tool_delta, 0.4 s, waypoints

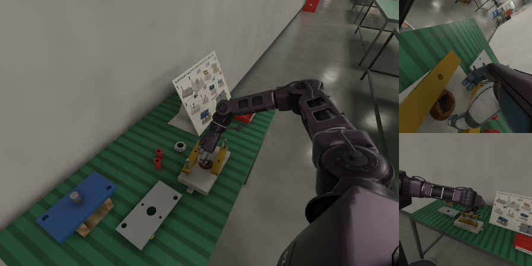R 62 607 503, -19 98 8, -41 0 -91, 55, tips 13 5 104, 20 73 106, 5 73 105, -8 34 55, -18 33 50. Base. Camera 1493, 4 69 72, 100 -5 0

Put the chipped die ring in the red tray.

R509500542500500500501t500500500i500500500m500500500r500500500l500500500 B500500500
